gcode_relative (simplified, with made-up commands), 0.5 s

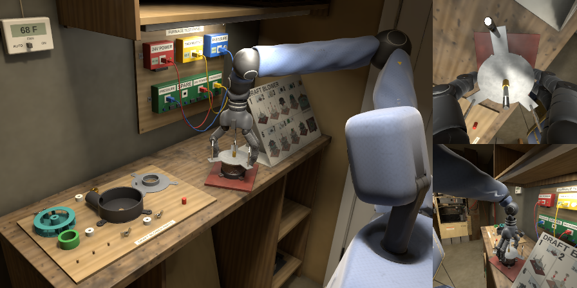R 655 -334 78, 1 0 -100, -90 -43 -1, 104, tips 0 -64 177, 15 61 178, -15 63 178. Base. Camera -30 583 654, 58 -70 -42, -76 -65 4

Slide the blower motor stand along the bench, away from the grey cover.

G91 G1 X0.0 Y0.0 Z0.0 A0.0 B0.0 C0.0 S79.6
M100 (thumb) 0.0 51.0 -6.5
M100 (index) 0.0 -40.3 -5.2
M100 (middle) 0.0 -40.2 -5.0
